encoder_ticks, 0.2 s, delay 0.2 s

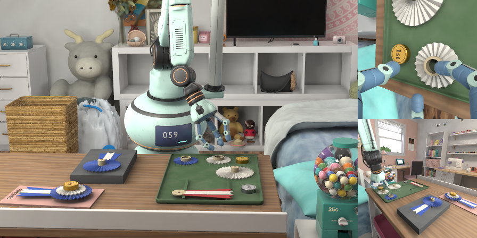R joints 4 23 135 115 27 21, 415 71 64, 42 38 -83, -61 -56 -56, 53, tips 0 -35 147, 30 17 147, -30 17 146. Torso joints 241. Camera 2227 -486 599, -95 22 -23, 23 97 -2
2093,2308,3585,3362,2358,2290,53,0,-35,147,30,17,147,-30,17,146,241

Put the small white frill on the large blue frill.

2091,2379,3532,3382,2366,2265,53,0,-35,147,30,17,147,-30,18,146,241
